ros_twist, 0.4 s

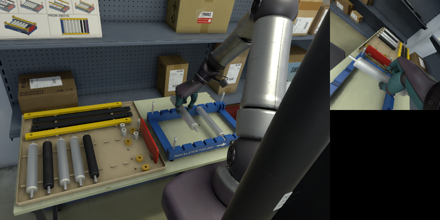R 490 -79 150, 0 0 -100, 0 100 0, 14, tips 15 27 124, 15 68 125, 6 45 63, -10 42 56, -22 42 51. Base. Camera -157 358 710, 71 -38 -59, -39 -91 13

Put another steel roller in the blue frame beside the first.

twist: {linear: {x: 0.008, y: -0.181, z: -0.089}, angular: {x: 0.00, y: 0.00, z: 0.00}}
gripper: {position: 0.000}
thumb: {thumb_x: 0.000, thumb_y: 0.000, thumb_z: 0.000}
index: {index_x: 0.000, index_y: 0.000, index_z: 0.000}
middle: {middle_x: 0.000, middle_y: 0.000, middle_z: 0.000}
ring: {ring_x: 0.000, ring_y: 0.000, ring_z: 0.000}
little: {little_x: 0.000, little_y: 0.000, little_z: 0.000}
cmd_vel: {linear: {x: 0.000, y: 0.000}, angular: {z: 0.000}}
